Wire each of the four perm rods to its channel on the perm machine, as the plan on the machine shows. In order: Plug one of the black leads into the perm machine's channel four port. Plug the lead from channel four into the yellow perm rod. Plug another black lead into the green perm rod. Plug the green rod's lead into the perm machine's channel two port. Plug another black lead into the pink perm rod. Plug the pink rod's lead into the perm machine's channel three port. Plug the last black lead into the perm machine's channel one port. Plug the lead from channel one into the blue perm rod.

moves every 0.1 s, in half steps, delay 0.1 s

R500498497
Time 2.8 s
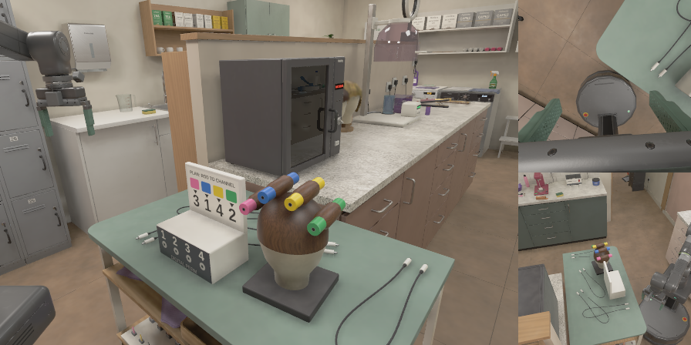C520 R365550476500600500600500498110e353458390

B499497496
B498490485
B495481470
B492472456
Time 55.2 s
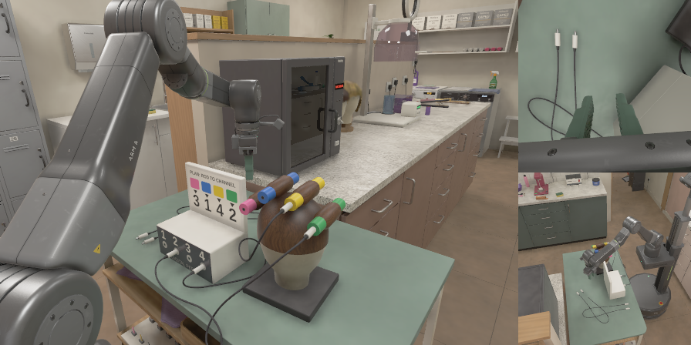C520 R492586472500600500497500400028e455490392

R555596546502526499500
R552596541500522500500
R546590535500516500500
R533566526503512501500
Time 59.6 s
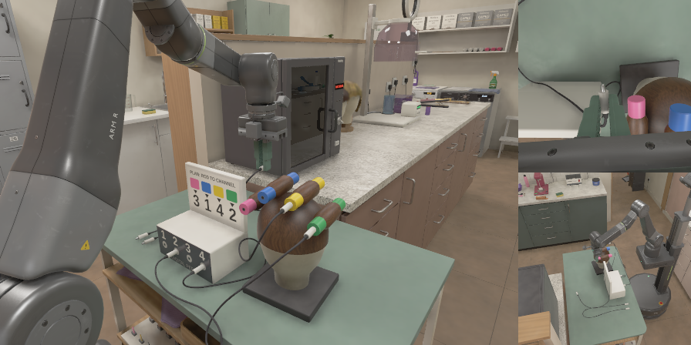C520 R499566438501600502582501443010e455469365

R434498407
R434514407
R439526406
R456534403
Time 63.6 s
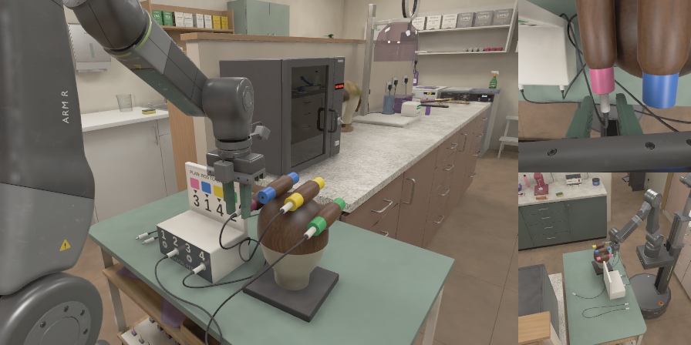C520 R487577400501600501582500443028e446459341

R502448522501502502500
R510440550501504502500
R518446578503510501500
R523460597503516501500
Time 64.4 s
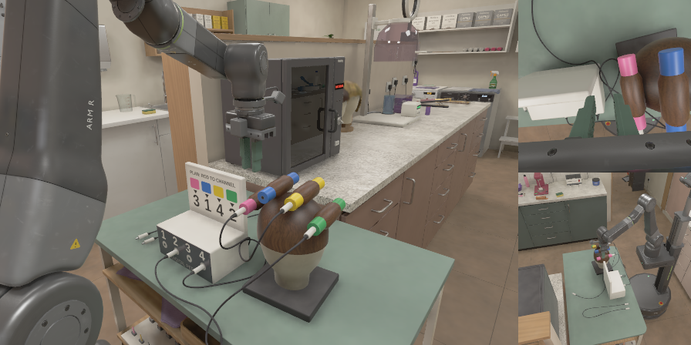C520 R494562428499600504573503432022e450464354

R530544597506526501500
R529552595508528502500
R530558592510528501500
R532562589509528499500
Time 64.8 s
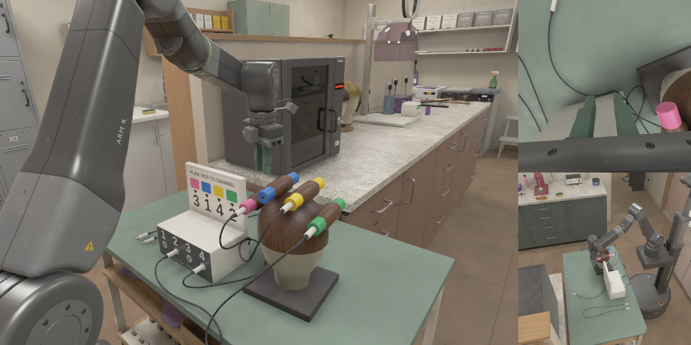C520 R501573453499600509556508417022e457474373

R531562587507528500500
R528564586507526500500
R528566586509526499500
R528568586509526499500
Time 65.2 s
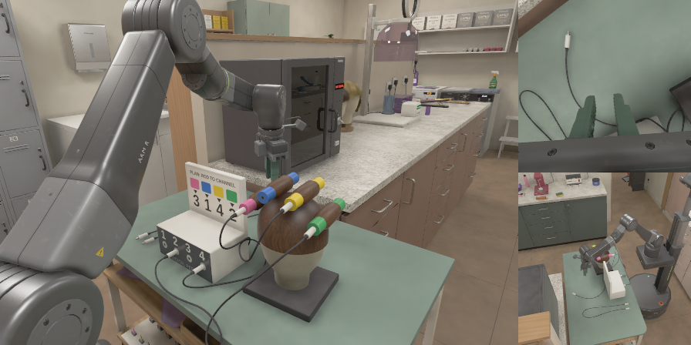C520 R507585470501599513540511409022e463490389

R528570582506522499500
R525574578506520499500
R521574572506518499500
R517570560506514499500
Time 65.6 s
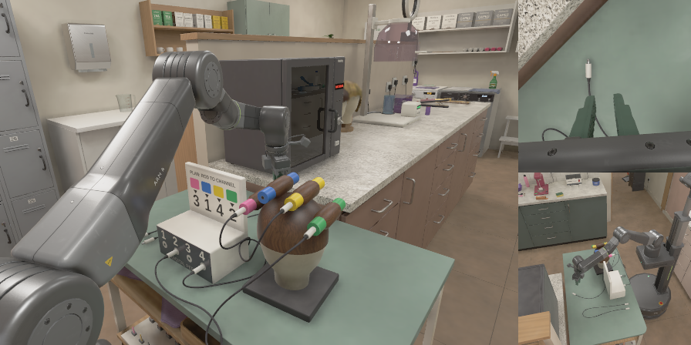C520 R513601489504599516524515404022e467510404

R509554537504510500500
R503536517
R500516504502502499500
hold
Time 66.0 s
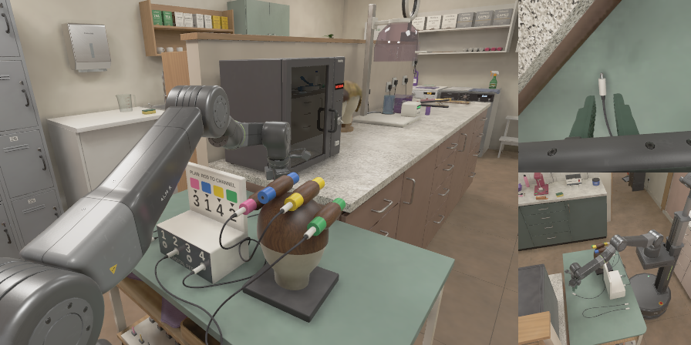C520 R515614498505598518516517403022e469525411

hold
hold
R503510501
R503526505
R502544511
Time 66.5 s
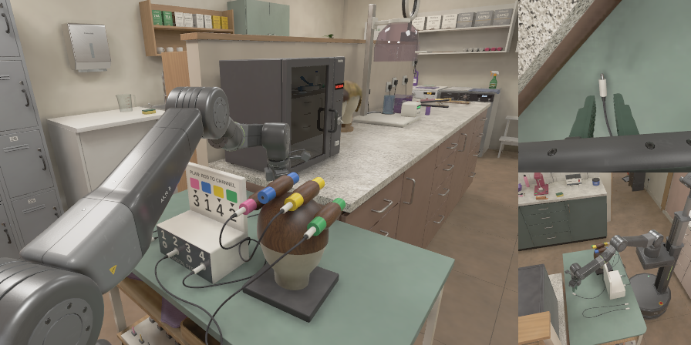C520 R515615499506598518516517403022e469527411

R500548512
R500542507
R501526502
hold
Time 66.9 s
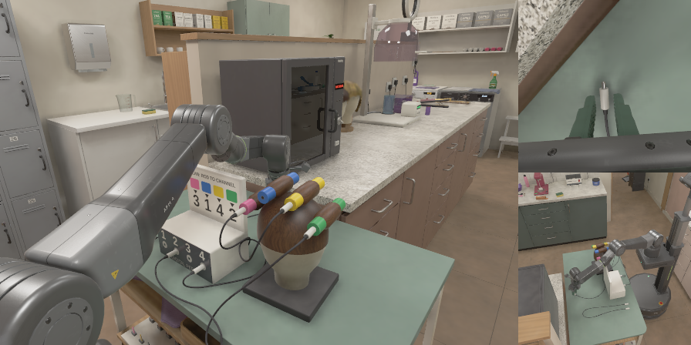C520 R515625501506598518516517403022e469536414

R501500497
R499500498500502500478
hold
hold
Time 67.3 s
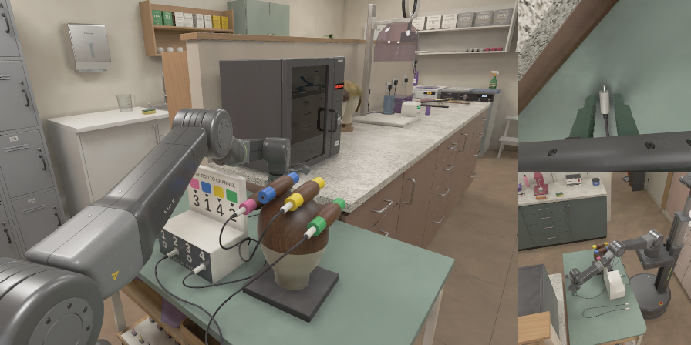C520 R516626501506598518515517403022e469537414

hold
R501500497
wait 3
R501484494
R500466488
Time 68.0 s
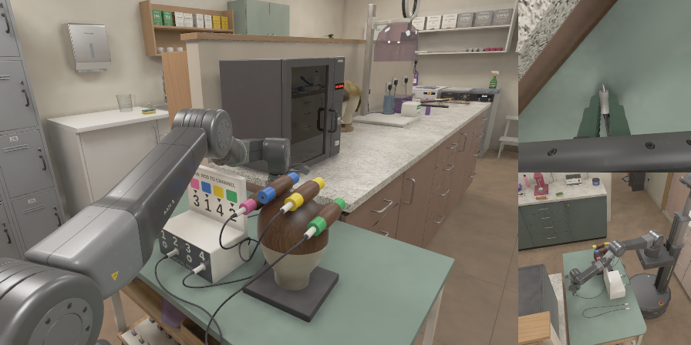C520 R516626501506598518515517403010e469537414

R502436473500496500500
R506416456500492500500
R508408438497486499500
R507414425494480499500
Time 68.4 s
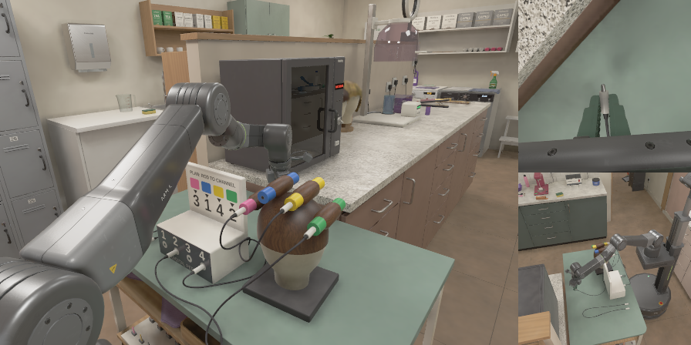C520 R516615496506598519518517403010e469524410

R508416419492474498500
R507418418491468496500
R500420417491466496500
R494420414492464495500
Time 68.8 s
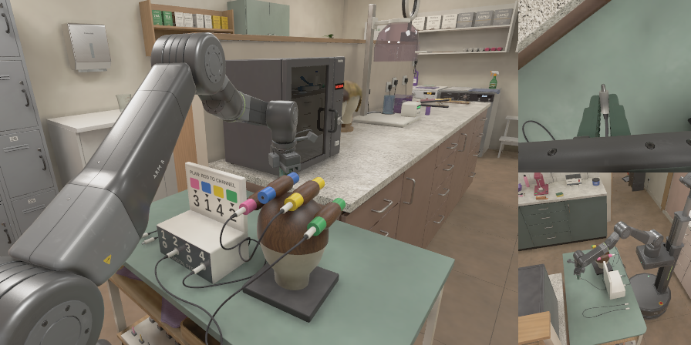C520 R518595478504599514540511409010e469503398

R485424412492464495500
R476426413492464495500
R466432415492466495500
R456436414492470495500
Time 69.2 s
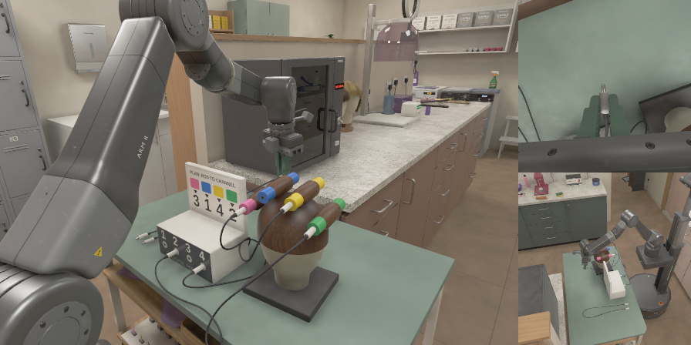C520 R515580461504599511560506420010e465485384

R447442415494474494500
R441446417495478496500
R438456416496488498500
R434468414
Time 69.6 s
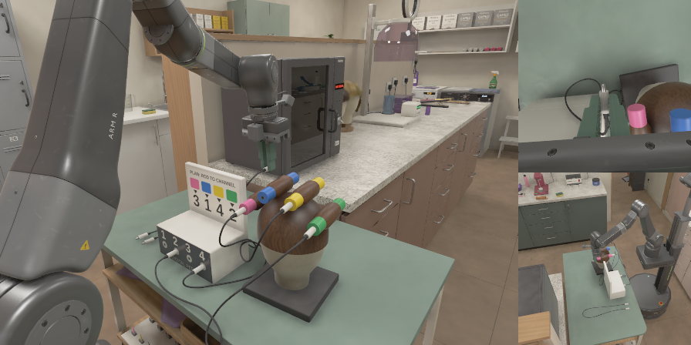C520 R502566441507599508576500435010e456470367

R434484409
R436500408
R439520411
R443538413
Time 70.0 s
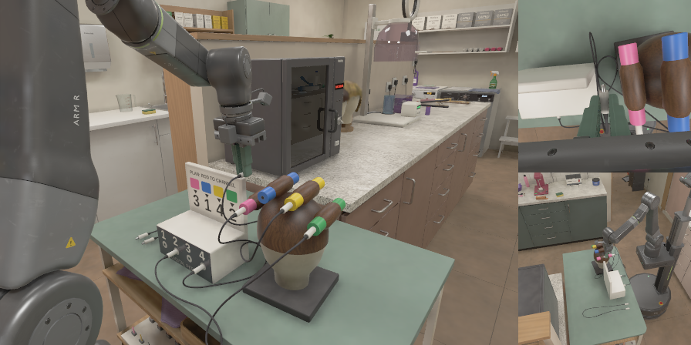C520 R488565422507599508576500435010e447461348

R445554419
R449564426
R454576437
R455586448
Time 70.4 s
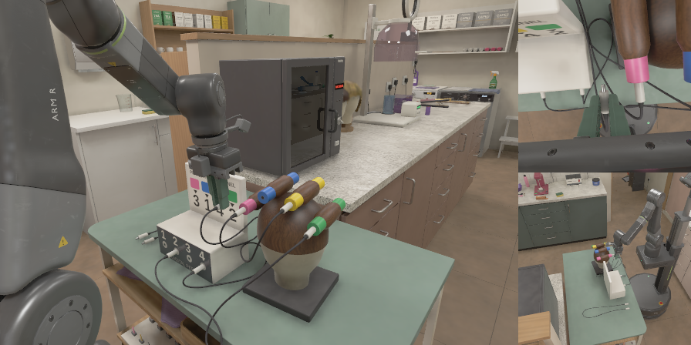C520 R476577405507599507576500435010e442458338

R459596464
R458598482
R447592502
R433582518
